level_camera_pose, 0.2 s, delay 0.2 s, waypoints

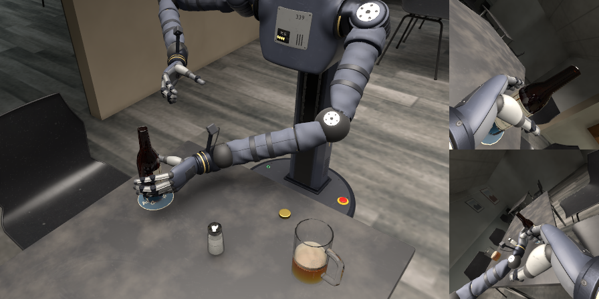R -128 585 1111, 64 18 -74, -76 0 -65, 88, tips 15 -5 124, 21 98 126, 4 98 125, -12 98 122, -28 97 106. L -230 686 848, -99 -2 13, 13 0 99, 96, tips 15 12 123, 21 -106 124, 3 -106 126, -13 -107 122, -27 -102 104. Camera 787, -2 59 80, 100 3 0
R468646528564518426424500435088t500500500i500500500m500500500r500500500l500500500 L443672462401498513513500599096t500500500i500500500m500500500r500500500l500500500

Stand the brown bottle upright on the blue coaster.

R468646528564518426424499435088l500502500 L452669461401498513513500599096t500501500l499497498
